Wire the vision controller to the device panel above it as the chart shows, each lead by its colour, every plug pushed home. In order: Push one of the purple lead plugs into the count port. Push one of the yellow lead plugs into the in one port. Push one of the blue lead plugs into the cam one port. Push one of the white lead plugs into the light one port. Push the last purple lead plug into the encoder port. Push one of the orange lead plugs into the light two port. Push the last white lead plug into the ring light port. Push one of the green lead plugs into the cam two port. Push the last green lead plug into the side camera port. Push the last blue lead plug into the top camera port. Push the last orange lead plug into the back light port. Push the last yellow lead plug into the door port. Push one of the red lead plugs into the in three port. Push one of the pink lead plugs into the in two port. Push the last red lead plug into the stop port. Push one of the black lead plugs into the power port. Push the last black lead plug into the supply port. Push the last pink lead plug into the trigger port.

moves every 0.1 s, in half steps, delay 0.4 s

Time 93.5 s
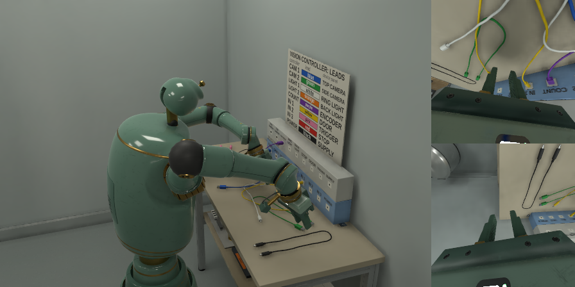C524 R561692528535591521449500586030e480615490 L552723652542587473555499583027e488671727

L464528408503556504497
L473540430502542501500
L482542458500524500500
L492532483500510500500
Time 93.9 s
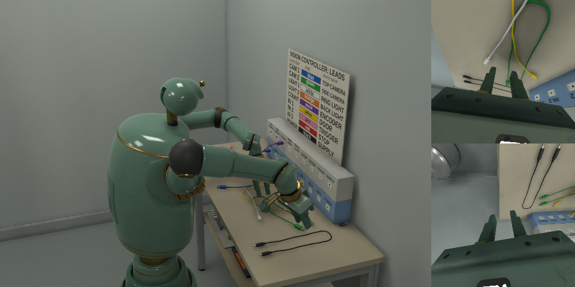C524 R561692528535591521449500586030e480615490 L542725628520589460589500545032e499672715

L497520496
hold
hold
hold
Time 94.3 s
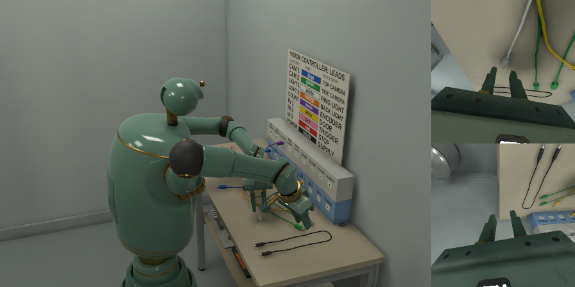C524 R561692528535591521449500586030e480615490 L536734612504590457599501513029e506678702

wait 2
L499500502
L503506504501502498500
L504514506501502498503
L504520506501502498500
L504524506501502498496
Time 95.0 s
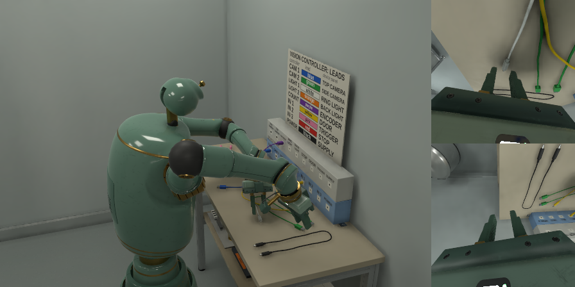C524 R561692528535591521449500586030e480615490 L536735612504590457599501512029e506680702

L501520503
L499512502
hold
L500502500
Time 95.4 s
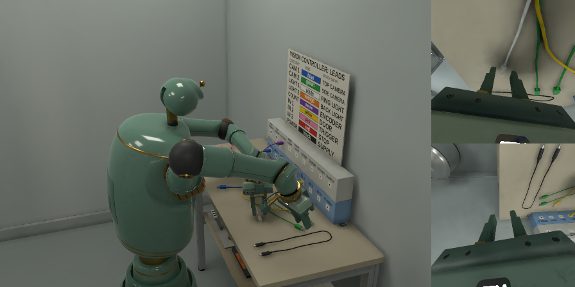C524 R561692528535591521449500586030e480615490 L537738613505591458599500511032e505682702

L500500500500500500473
hold
hold
hold
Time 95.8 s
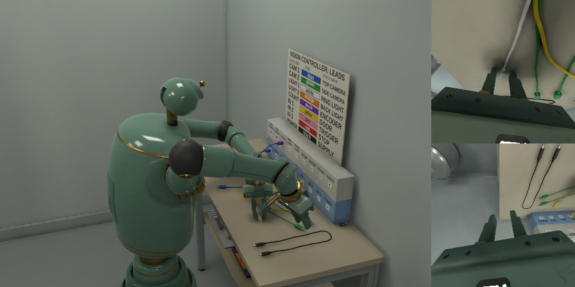C524 R561692528535591521449500586030e480615490 L537741613505591458599499511027e505684702

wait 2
L499486502
L498470508500498500500
L502452523500490500500
L509442542500480500500
